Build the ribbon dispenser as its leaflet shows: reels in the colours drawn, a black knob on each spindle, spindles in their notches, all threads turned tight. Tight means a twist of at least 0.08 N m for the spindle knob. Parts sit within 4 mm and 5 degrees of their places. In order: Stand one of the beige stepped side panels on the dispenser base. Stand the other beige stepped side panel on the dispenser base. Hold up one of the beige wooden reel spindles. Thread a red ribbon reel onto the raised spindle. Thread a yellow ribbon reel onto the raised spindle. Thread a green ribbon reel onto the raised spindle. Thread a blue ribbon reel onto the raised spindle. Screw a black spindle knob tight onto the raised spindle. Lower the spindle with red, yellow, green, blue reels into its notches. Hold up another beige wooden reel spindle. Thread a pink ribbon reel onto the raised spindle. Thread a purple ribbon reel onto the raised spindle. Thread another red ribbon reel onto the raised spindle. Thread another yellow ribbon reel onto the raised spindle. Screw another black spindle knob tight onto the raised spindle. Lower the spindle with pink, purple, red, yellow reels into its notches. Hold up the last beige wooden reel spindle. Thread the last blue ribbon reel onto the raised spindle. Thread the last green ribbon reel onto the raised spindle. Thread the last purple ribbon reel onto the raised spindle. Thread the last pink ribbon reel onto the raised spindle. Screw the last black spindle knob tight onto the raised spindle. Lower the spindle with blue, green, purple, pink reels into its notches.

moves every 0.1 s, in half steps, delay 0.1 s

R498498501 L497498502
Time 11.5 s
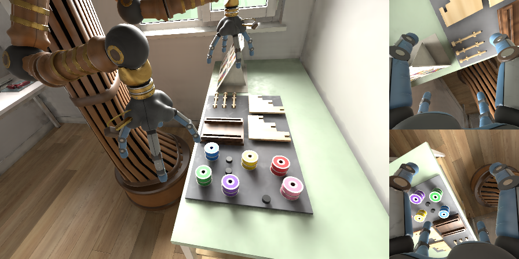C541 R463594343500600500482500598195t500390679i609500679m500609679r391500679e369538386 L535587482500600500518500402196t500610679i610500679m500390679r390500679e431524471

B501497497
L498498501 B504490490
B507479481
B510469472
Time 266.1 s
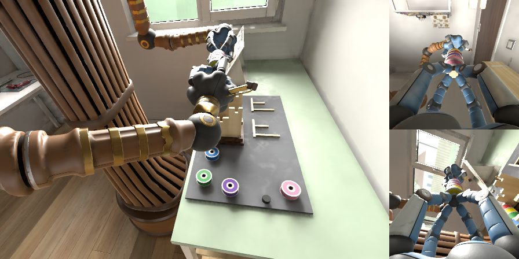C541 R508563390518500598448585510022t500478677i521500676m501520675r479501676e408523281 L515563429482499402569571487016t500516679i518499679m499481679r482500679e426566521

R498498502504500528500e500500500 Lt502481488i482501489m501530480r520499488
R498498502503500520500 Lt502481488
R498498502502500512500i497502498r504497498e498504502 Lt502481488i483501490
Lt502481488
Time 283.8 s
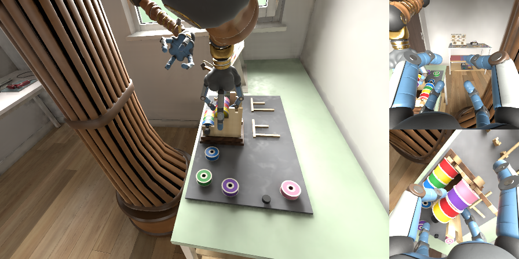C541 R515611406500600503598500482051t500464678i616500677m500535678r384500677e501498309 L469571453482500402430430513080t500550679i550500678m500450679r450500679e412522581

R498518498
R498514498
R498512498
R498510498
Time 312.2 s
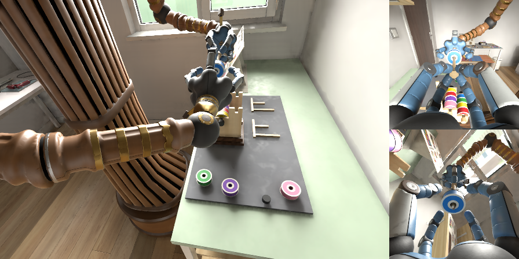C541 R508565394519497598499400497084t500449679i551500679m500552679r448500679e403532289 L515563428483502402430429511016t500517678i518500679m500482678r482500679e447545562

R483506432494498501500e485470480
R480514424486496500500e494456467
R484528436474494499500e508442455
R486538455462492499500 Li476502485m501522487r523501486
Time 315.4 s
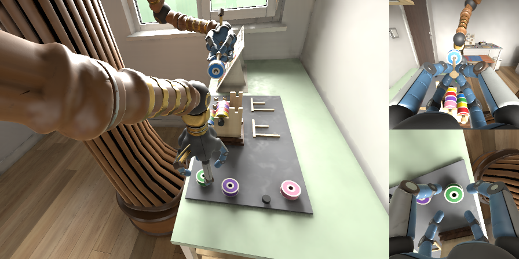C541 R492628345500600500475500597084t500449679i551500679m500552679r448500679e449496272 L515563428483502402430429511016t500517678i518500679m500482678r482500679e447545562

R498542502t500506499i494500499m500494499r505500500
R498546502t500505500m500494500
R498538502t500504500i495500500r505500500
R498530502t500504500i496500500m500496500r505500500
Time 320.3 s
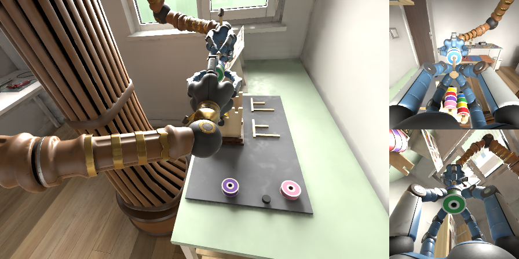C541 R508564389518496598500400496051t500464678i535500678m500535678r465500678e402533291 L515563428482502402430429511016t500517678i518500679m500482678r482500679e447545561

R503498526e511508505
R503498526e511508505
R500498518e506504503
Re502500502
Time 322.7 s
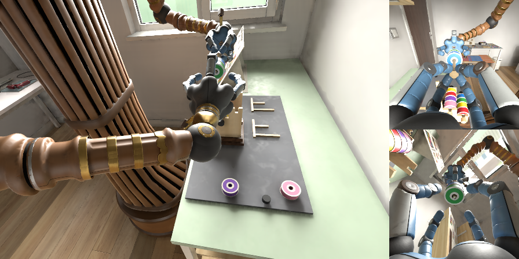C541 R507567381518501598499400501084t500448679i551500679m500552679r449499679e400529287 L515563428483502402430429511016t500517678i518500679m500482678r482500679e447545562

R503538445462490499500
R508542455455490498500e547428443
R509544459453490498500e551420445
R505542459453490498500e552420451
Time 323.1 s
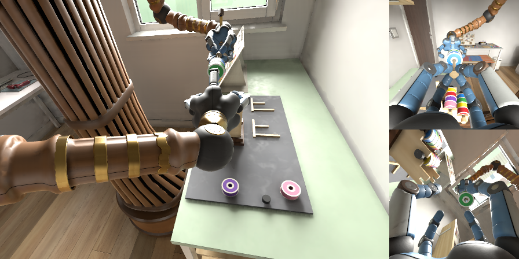C541 R508577369510532594497405532084t500448679i551500679m500552679r449499679e409514275 L515563428483502402430429511016t500517678i518500679m500482678r482500679e447545561

R505542459453490498500e553418455
R505542459453492498500e561416460
R505542459453492498500
R507544459451492498500
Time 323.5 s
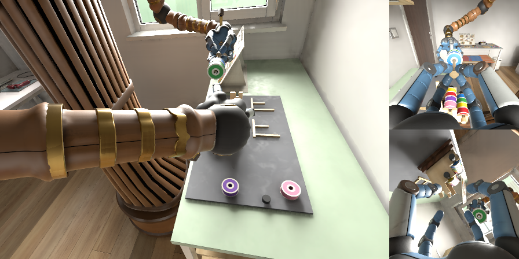C541 R510588359505562578492422562084t500448679i551500679m500552679r449499679e421497267 L515563428483502402430429511016t500517678i518500679m500482678r482500679e447545562

R507544461451490498500
R505542463453490498500e595412490
R505544461453492498500e599418499
R505544461453490498500e580454508
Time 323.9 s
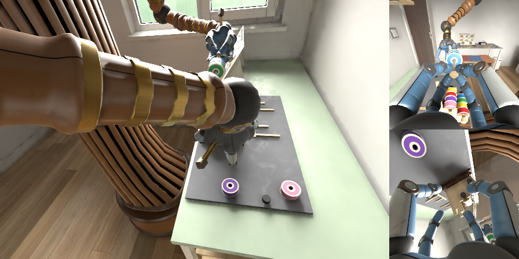C541 R511600349501585553486448584084t500448679i551500679m500552679r449499679e440479264 L515563428483502402430429511016t500517678i518500679m500482678r482500679e447545562

R503544461453490498500e556494513
R503546461451492498500e548514516
R505550461451492498500
R505562463453492498500
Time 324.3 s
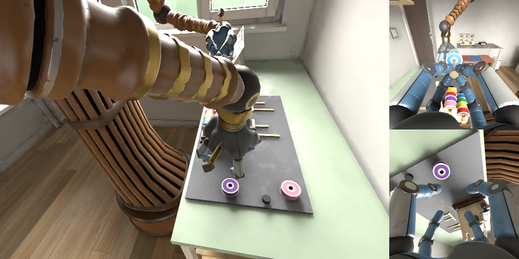C541 R513611339500598520479480596084t500448679i551500679m500552679r449499679e452479268 L515563428482502402430429511016t500517678i518500679m500482678r482500679e447545562

R506572469459492497500e549554532
R502572482474494499500e512580527
R497564492488498500500
R494538499
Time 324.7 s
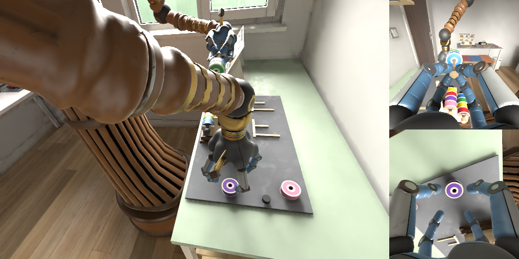C541 R514626333500600501475499597084t500448679i551500679m500552679r449499679e457492273 L515563428482502402430429511016t500517678i518500679m500482678r482500679e447545562

hold
R496500503
hold
hold
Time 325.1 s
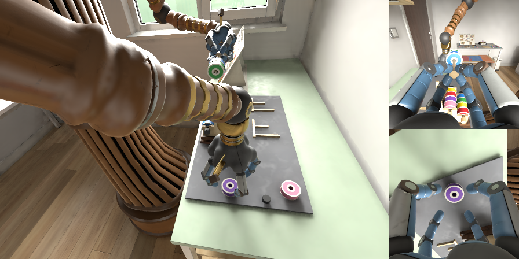C541 R514628333500600500475500597084t500448679i551500679m500552679r449499679e457493273 L515563428483502402430429511016t500517678i518500679m500482678r482500679e447545562

hold
R498520500t500504500i495500500m500495500r505501500
R498542502e490546513
R498546502t500504500i495500500m500495500r505500500e476562515
R498538500t500504500i495500500m500495500r505500500e482550514
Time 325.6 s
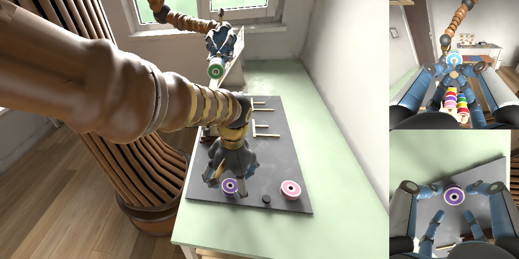C541 R514634334500600501475499597077t500452679i547500679m500548679r453500679e454501276 L515563428483502402430429511016t500517678i518500679m500482678r482500679e447545562

R498530500t500504500i495500500m500495500r505500500
R498522502t500504500i495500500m500495500r505500500
R498510502t500504500i495500500m500495500r505500500
Rt500504500i495500500m500495500r505500500
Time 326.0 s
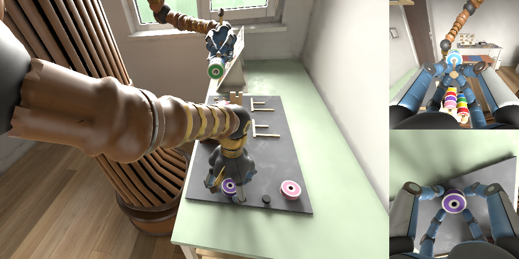C541 R514640334500600501475499597066t500457678i542500679m500542679r458500679e453505277 L515563428483502402430429511016t500517678i518500679m500482678r482500679e447545562

Rt500504500i495500500m500495500r505500500
Rt500504500i495500500m500495500r505500500
Rt500504500i495500500m500495500r505500500
Rt500504500i500500499m500499500r500500499
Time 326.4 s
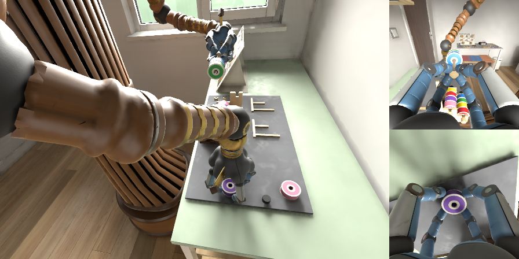C541 R514640334500600500475500597056t500462678i537500679m500537679r463500679e453505277 L515563428483502402430429511016t500517678i518500679m500482678r482500679e447545562

Rt500499500i498500499m500498499r502500499
R498494500t500504498i491500496m500492496r509500496
R498472500t500508496i484500494m500485494r516500494
R498446502t500512495i481500492m500482492r519500492
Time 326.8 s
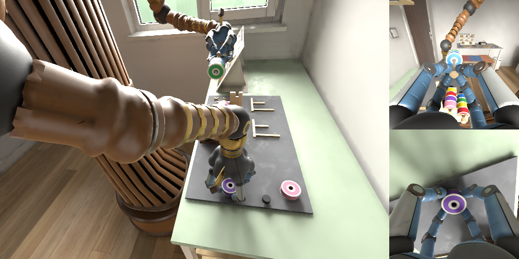C541 R514638334500600500475500597053t500463678i536500678m500536678r464500678e453504276 L515563428483502402430429511016t500517678i518500679m500482678r482500679e447545562

R497422506506502501500m500483493
R496410515516504502500
R493412523531506502500
R490420532543508502500r518501493
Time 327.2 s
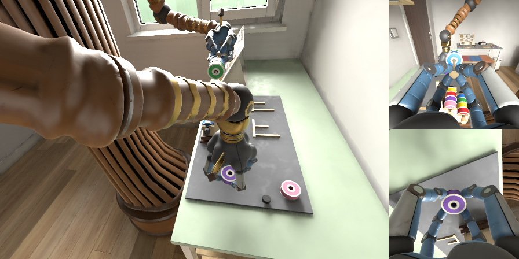C541 R513620337500599512478488597052t500463678i536500678m499535678r464499678e447494270 L515563428482502402430429511016t500517678i518500679m500482678r482500679e447545562

R491430536549510502500
R491438539551510501500
R491442539551510501500
R491444539551510501500
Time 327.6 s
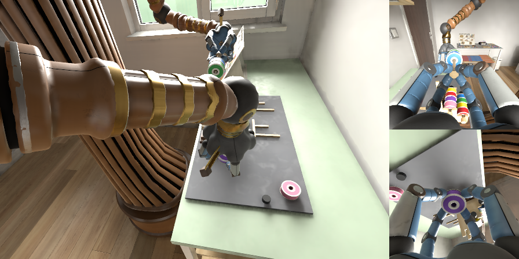C541 R511605346501589546485455588052t500463678i536500678m500535678r464499678e431493267 L515563428483502402430429511016t500517678i518500679m500482678r482500679e447545562

R491444539553510501500
R491444539553510501500
R491444541551510501500e439564528
R491444541551510501500e453554526
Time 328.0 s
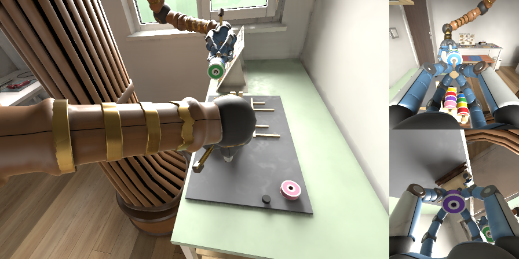C541 R509592355504566575492425566052t500463678i536500678m500535678r464499678e415505270 L515563428483502402430429511016t500517678i518500679m500482678r482500679e447545562

R491444541551510501500e456558532
R489446542553510501500e453570540
R490446544553510501500
R490446546551510501500i482500493m501484494
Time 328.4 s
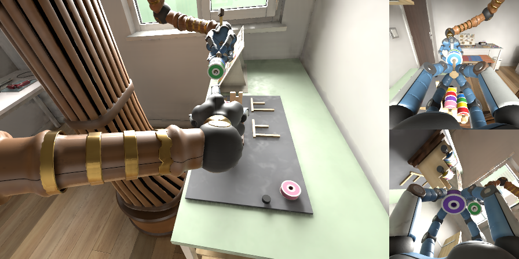C541 R507579365510534593497406535052t500463678i536500678m500535678r464499678e404518278 L515563428482502402430429511016t500517678i518500679m500482678r482500679e447545562

R490444548551510501500
R490448550549508502500e469566558
R497458557538506501500e484554550
R502470560526506501500e495544541
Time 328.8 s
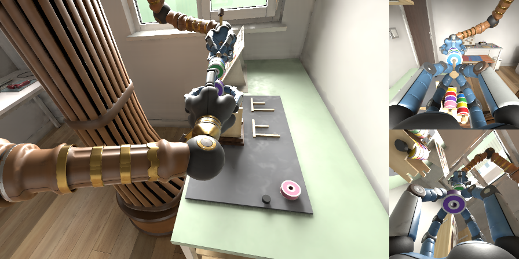C541 R506567376517502599499400502052t500463678i536500678m500535678r464500678e397532290 L515563428483502402430429511016t500517678i518500679m500482678r482500679e447545562

R503484554514502500500e504530528
R503494542e508518515
R501498524502500500500e507508507
hold
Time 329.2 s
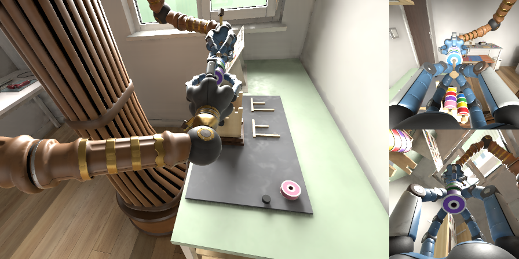C541 R507565385517496598499400496052t500463678i536500678m500535678r464500678e398536294 L515563428482502402430429511016t500517678i518500679m500482678r482500679e447545561

hold
hold
R499500504
R499500510502502500500
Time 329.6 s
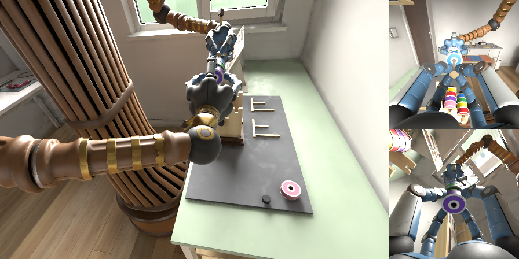C541 R507565385518496598499400496052t500463678i536500678m500535678r464500678e398536294 L515563428483502402430429511016t500517678i518500679m500482678r482500679e447545561

R500500514
R500498516
R500498518
R500498518
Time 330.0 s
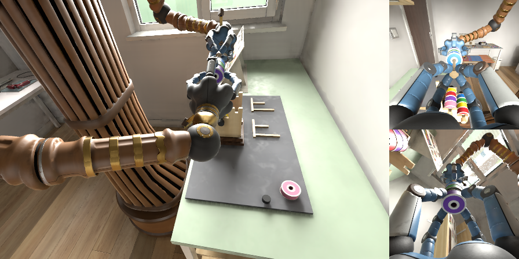C541 R508565388518495598499400495052t500463678i536500678m500535678r464500678e398538296 L515563428483502402430429511016t500517678i518500679m500482678r482500679e447545561

R501498520
R503498524
R504498528e514504500
R502498528
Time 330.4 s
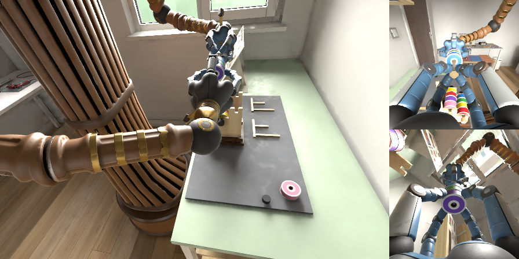C541 R509565393518495598499400495052t500463678i536500678m500535678r464500678e400539296 L515563428483502402430429511016t500517678i518500679m500482678r482500679e447545562

R500498518
hold
hold
hold
hold
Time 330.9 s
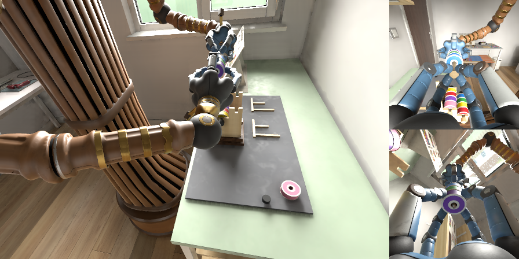C541 R509565395518495598499400495052t500463678i536500678m500535678r464500678e400539297 L515563428483502402430429511016t500517678i518500679m500482678r482500679e447545562

R498498500t500509497i487500495m501488495r514501495
Rt500503499i495500499m500496499r505500499
Rt500499500i501500500m500501500r499500500
Rt500499500i501500500m500501500
Rt500498499i502500499m500502499r498500499
Rt500498500i502500500m500502500r498500500
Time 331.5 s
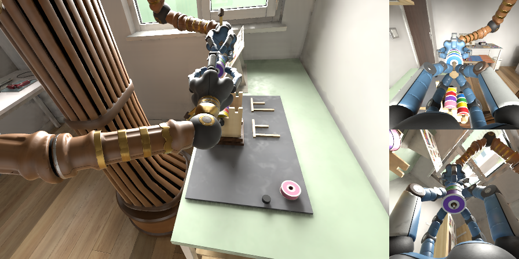C541 R509565395518495598499400495056t500461678i538500679m500537679r462500679e400539297 L515563428483502402430429511016t500517678i518500679m500482678r482500679e447545562

Rt500494500i507500500m500507500r493500500
Rt500489500i512500500m500512500r488500500
Rt500488500i512500500m500512500r488500500 Li475502485m500520488
Rt500493500m500509500
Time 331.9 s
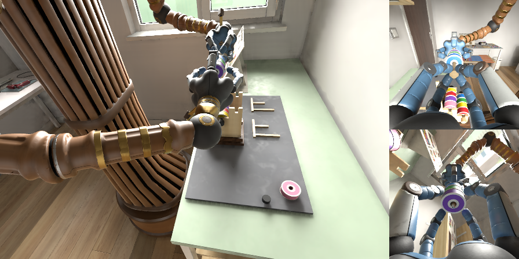C541 R509565395518495598499400495077t500451678i548500679m500547678r452500679e400539297 L515563428483502402430429511016t500517678i518500679m500482678r482500679e447545562

hold
Rt500500501
R497500496
R493500475
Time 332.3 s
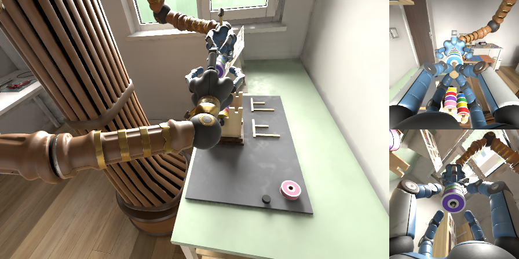C541 R509565395518495598499400495084t500448679i552500679m500552679r448500679e400539297 L515563428483502402430429511016t500517678i518500679m500482678r482500679e447545562

R490502451
R493508430494498501500e497476476
R502516419486496500500e513466464
R525526426473494497500e542456452
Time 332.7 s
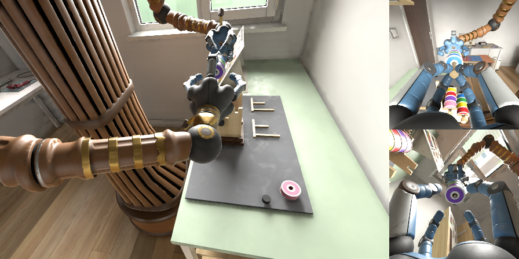C541 R508567381517500598499400500084t500448679i552500679m500552679r448500679e399534292 L515563428483502402430429511016t500517678i518500679m500482678r482500679e447545562

R545538442461492497500e569446443
R554544451453490498500
R554544453451490498500
R552542453451492498500
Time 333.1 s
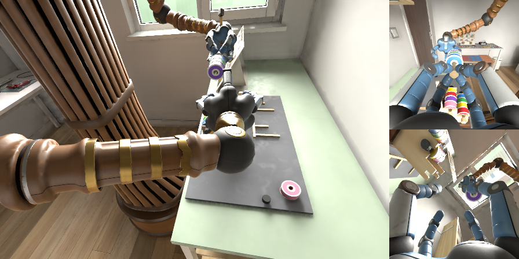C541 R519578368510531595496405531084t500448679i552500679m500552679r448500679e416522280 L515563428483502402430429511016t500517678i518500679m500482678r482500679e447545561

R550540453453492498500e587428458
R550542453453492498500e592424464
R552542453451492498500
R555542455451492498500
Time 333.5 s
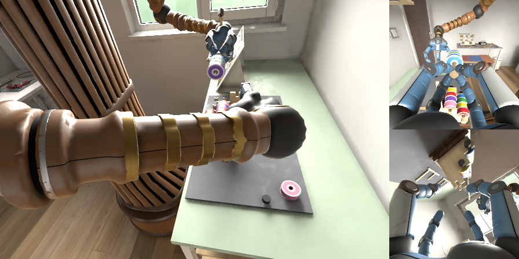C541 R531589356504562579492422562084t500448679i552500679m500552679r448500679e435506273 L515563428483502402430429511016t500517678i518500679m500482678r482500679e447545562

R553544455451492496500
R551544455451492496500e599430501
R551544455451492498500e602432511
R551544455451492498500e604442523
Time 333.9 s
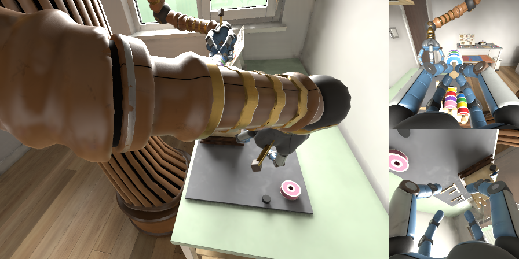C541 R543600345501585553486448584084t500448679i552500679m500552679r448500679e456492273 L515563428483502402430429511016t500517678i518500679m500482678r482500679e447545562

R551546455451492498500e605446533
R551548455451492496500
R549550457451490496500
R547558460453492498500
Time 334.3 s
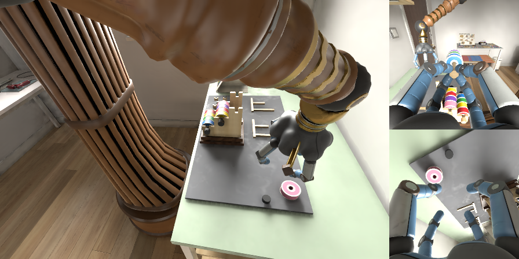C541 R555611334500598520479481596084t500448679i552500679m500552679r448500679e477483281 L515563428483502402430429511016t500517678i518500679m500482678r482500679e447545562

R540568465460494499500e585510568
R521572477474496499500
R505564491488498498500e516552532
R494540497
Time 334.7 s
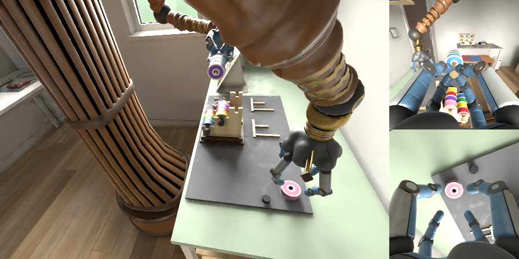C541 R562626328500600500475500597084t500448679i552500679m500552679r448500679e489489292 L516563429482502402430429511016t500517678i518500679m500482678r482500679e447545562

hold
hold
hold
hold
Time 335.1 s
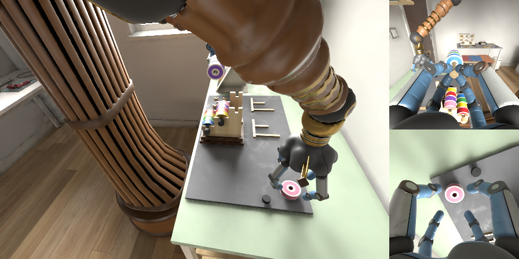C541 R561627327500600500475500597084t500448679i552500679m500552679r448500679e488491292 L515563428483502402430429511016t500517678i518500679m500482678r482500679e446545562

hold
R498522502t500506500i495500500m500495500r505500500
R496542502
R496546502t500506500i495500500r505500500
